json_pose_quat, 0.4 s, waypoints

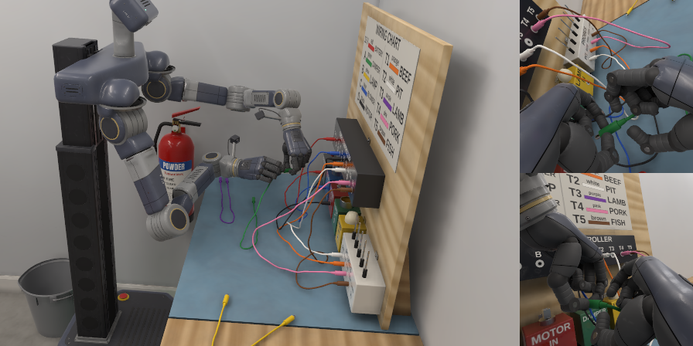R 542 -82 164, 94 6 -33, 27 -72 64, 11, tips 18 28 106, 18 66 108, 6 44 74, -10 40 66, -21 39 60. L 563 -68 160, -2 3 -100, -38 92 4, 0, tips 18 -36 105, 19 -56 107, 7 -45 63, -10 -43 56, -22 -42 51. Base. Camera 461 -1461 786, 0 91 -41, 100 3 7
{"right": {"position": [0.542, -0.082, 0.164], "rotation": [0.195, 0.750, 0.322, 0.543], "gripper": 0.011, "thumb": [0.018, 0.028, 0.106], "index": [0.018, 0.066, 0.108], "middle": [0.006, 0.044, 0.074], "ring": [-0.010, 0.040, 0.066], "little": [-0.021, 0.039, 0.060]}, "left": {"position": [0.563, -0.068, 0.160], "rotation": [0.005, 0.195, -0.981, -0.018], "gripper": 0.000, "thumb": [0.018, -0.036, 0.105], "index": [0.019, -0.056, 0.107], "middle": [0.007, -0.045, 0.063], "ring": [-0.010, -0.043, 0.056], "little": [-0.022, -0.042, 0.051]}, "base": [0.000, 0.000, 0.000]}

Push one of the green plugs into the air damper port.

{"right": {"position": [0.542, -0.082, 0.165], "gripper": 0.004, "thumb": [0.018, 0.033, 0.106], "index": [0.018, 0.061, 0.108]}, "left": {"position": [0.562, -0.068, 0.159], "thumb": [0.020, -0.049, 0.099], "index": [0.022, -0.041, 0.097], "middle": [0.007, -0.045, 0.064], "little": [-0.021, -0.041, 0.051]}}
